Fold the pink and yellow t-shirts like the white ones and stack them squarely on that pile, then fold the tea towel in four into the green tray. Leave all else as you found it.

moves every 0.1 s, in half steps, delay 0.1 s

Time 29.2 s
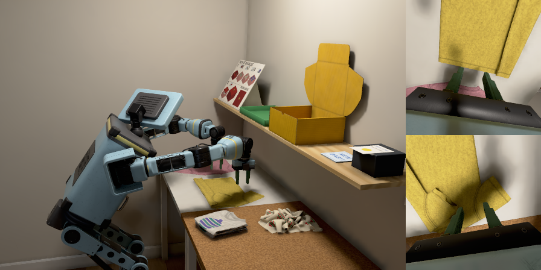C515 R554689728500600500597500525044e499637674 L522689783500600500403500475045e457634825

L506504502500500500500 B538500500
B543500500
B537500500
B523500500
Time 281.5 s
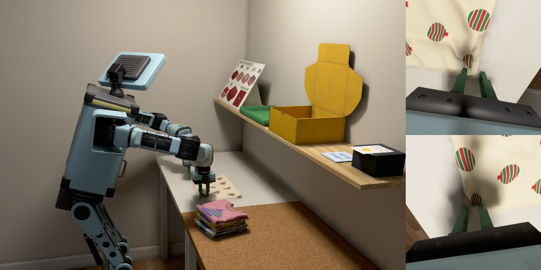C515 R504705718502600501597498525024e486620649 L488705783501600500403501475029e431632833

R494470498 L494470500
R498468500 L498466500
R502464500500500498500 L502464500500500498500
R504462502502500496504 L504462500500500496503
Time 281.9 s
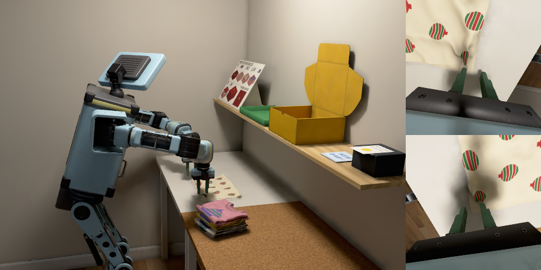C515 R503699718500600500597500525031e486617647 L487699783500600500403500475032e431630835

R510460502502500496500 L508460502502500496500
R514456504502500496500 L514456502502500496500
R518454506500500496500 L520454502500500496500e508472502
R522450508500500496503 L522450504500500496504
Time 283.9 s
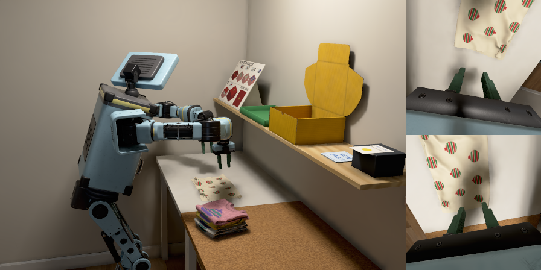C515 R534671740508600503594491534038e511603664 L512671802508600503406508467039e444617845

hold
hold
hold
hold
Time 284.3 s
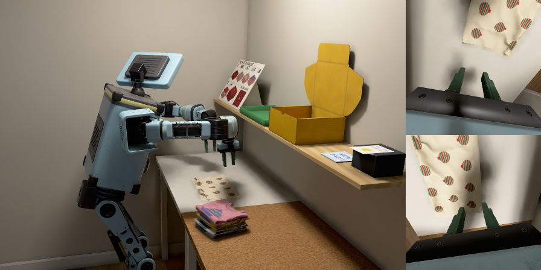C515 R537671745508600503593491536038e518603669 L514671806508600503407509465039e446617848

hold
hold
hold
hold
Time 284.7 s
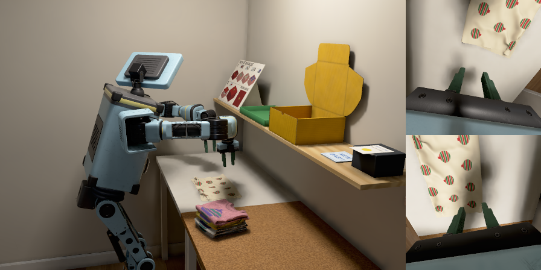C515 R537671745508600503593491536038e517603668 L514671806508600503407508465039e446617848

hold
hold
R502506500500508500500 L496502490500494500500
R502512500500516500500 L492504478498486498500
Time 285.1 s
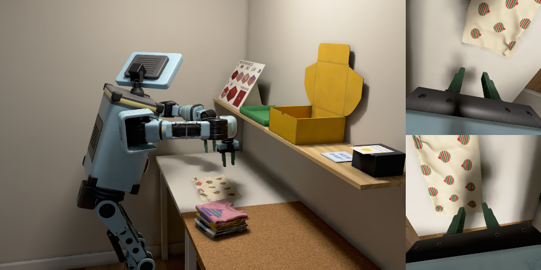C515 R537671745508600503593491536038e517603669 L514671806508600503407509465039e446617848

R502518500502520502500 L488508472498484498500
R502518502502522502500 L488508470498482498500
R504520502500524502500 L488508466498478498500
R504520502500526500500 L488510464498478498500
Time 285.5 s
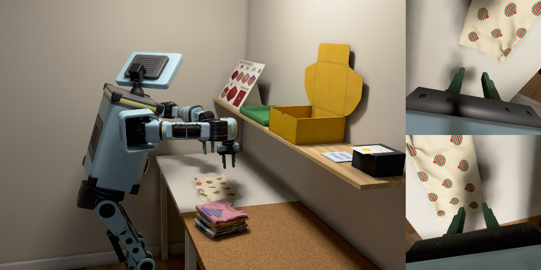C515 R538674745508600503597492522038e517605669 L512672801509600503412509454039e447618847

R504522502502528500500 L486512462498476498500
R504522502502530502500 L485512460498474498500
R504522502502532502500 L485512458496474498500
R504522504502532502500 L485514458496472498500
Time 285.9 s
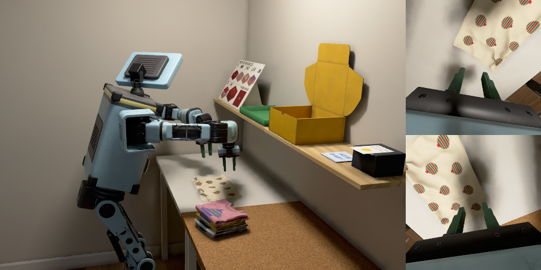C515 R539679746507600502600493501038e517608671 L508674792510599503422510438039e448621845

R504522504502534502500 L487516458498470496500
R504522504500536502500 L489514456498470496500
R504522504500536502500 L487516456496470498500
R504520506502536502500 L489516456496470498500e514514480
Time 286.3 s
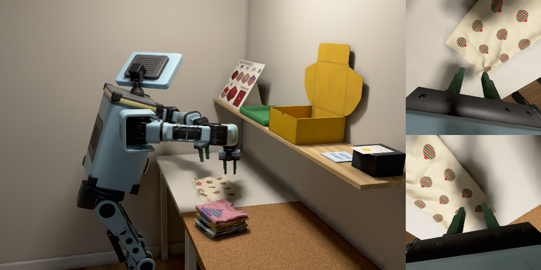C515 R540684746506600501597495475038e517611673 L506678783512599503438510422039e451625841

R504516506502536500500 L491516458496468496500e514512478
R504516506502536500500 L493518458496468496500
R504516510500536502500 L493520460496470498500
R504516512500536502500 L493518460496470498500
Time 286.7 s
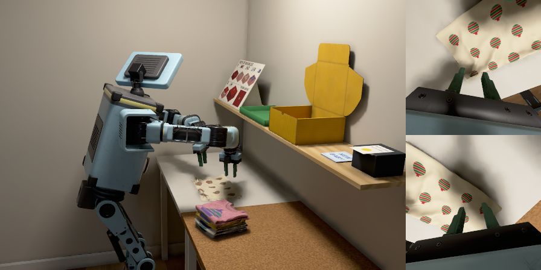C515 R540688748505600501586496449038e517613675 L503681774514599503458509410039e453628836

R502512514500534502500 L494518462496468498500
R502512516500534502500 L494518462496470498500
R502512520502534502500 L496518462496472498500
R500512520502534502500 L498518466496472498500
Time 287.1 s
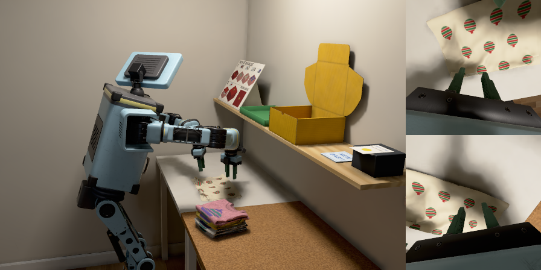C515 R541691751503600500570498428038e516616680 L502686765514599504480506402039e456633830

R500510520500532502500 L498518468496472498500
R500508520500530502500 L498518470496474498500
R500508520500528500500 L498518472496476498500
R500506520500526500500 L500516472496476500500
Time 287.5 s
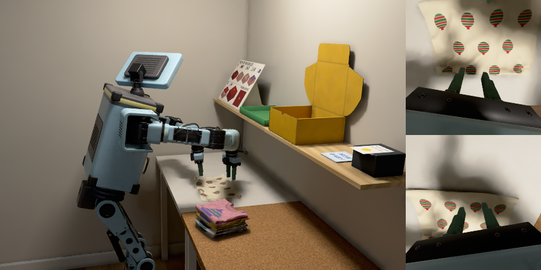C515 R541693755501600500550499413038e515618685 L501690758515599504501504400039e457638824

R500506520500524502500e494498524 L500514476498478500500
R500504518500524502500 L500514478498480498500e506508482
R500502516500520500500 L502514482498482498500
R500502514500516500500 L502510484498486498500
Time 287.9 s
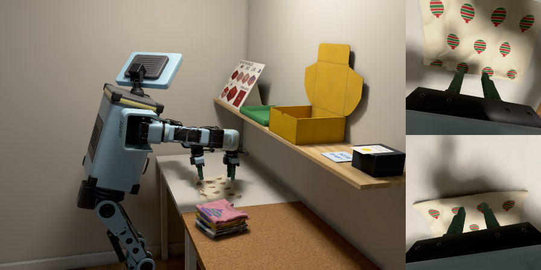C515 R542694759500600500533500405038e514619690 L501693753515599504518501402039e458642819

R498504508500510500500 L500506490498492500500
R500500502
L500500500
hold
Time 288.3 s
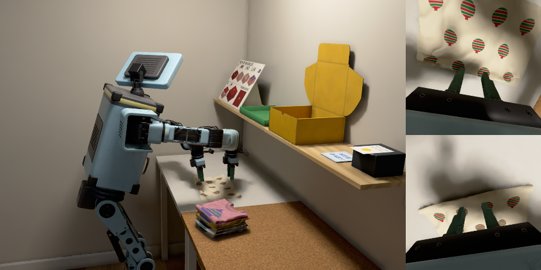C515 R541695761500600500525500403038e513619692 L501694751515599504525500403039e458643817

R500502500 L500502500
R500508500 L504506502
R498514500 L510514502
R498520502 L514520502
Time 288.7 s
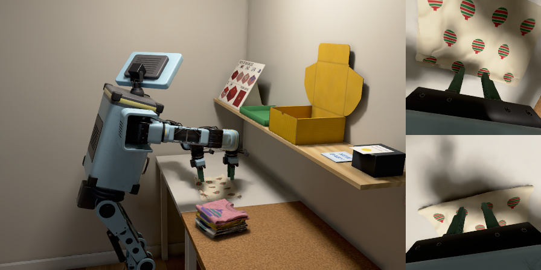C515 R542696761500600500525500403038e513619692 L502695751515599504525500403039e458643817

R498524502 L514522502
R498526500 L512524504500500502500
R498524500 L510524502
R498524500 L506524502
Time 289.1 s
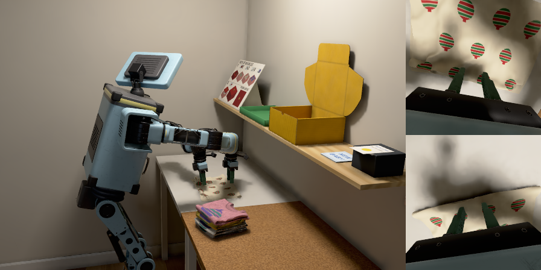C515 R541701761500600500525500403038e512622693 L504700751514599504525501403039e458644816

R500524500 L502524500498500500500
R500520500 L500520500
R500518500 L502518500
R500516500 L502514500
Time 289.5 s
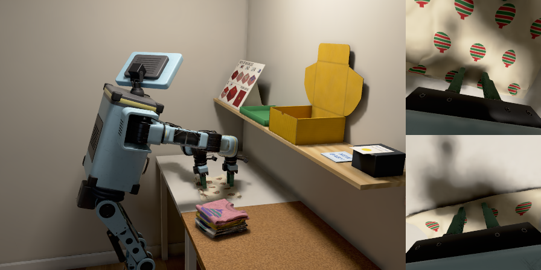C515 R541705761500600500525500403038e511625694 L505705751513599503525500403039e457647815

R500512500 L500512500
R500506500500500500503
R500506500500500500503
R500506500500500500503
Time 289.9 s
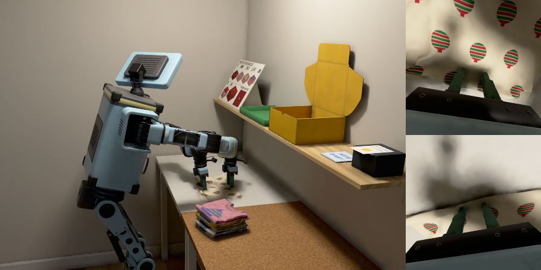C515 R541707761500600500525500403038e511626695 L505707751514599503525500403039e457648815

R500506500498500500503
R500506498498500500503
R500506498498500500497
R500504498
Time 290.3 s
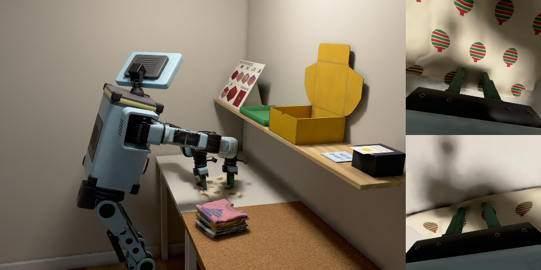C515 R541707762500600500525500403041e511626695 L505707751514599503525500403039e457648815

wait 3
L500502500
R500504498500500500495 L500504500500500500495
hold
hold
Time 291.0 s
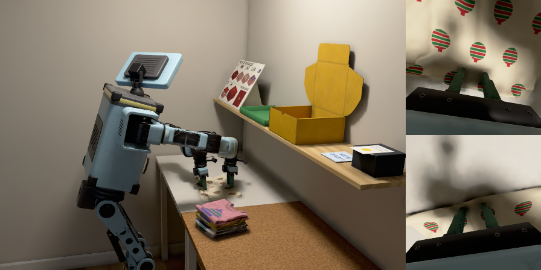C515 R541707762500600500525500403034e511626695 L505707751514599503525500403035e457648815

hold
R500504498498500500494 L500504500500500500493
hold
hold
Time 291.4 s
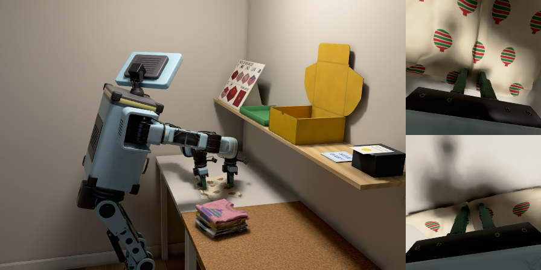C515 R541707762501600500525500403028e511626695 L505707751514599503525500403027e457648815

hold
R500504498500500502493 L500504502500500502494
hold
hold
hold
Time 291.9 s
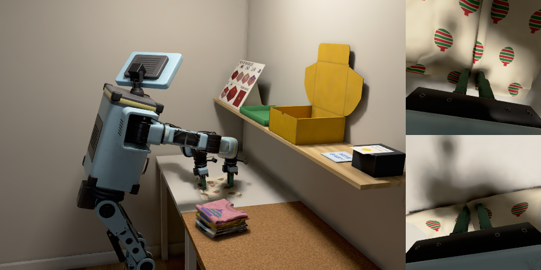C515 R541707761500600501525501403021e511626695 L505707751513599503525499403022e457648815

R500504500498500500494 L500504502502500500494
hold
hold
R500504498500500500496 L500504500500500500495
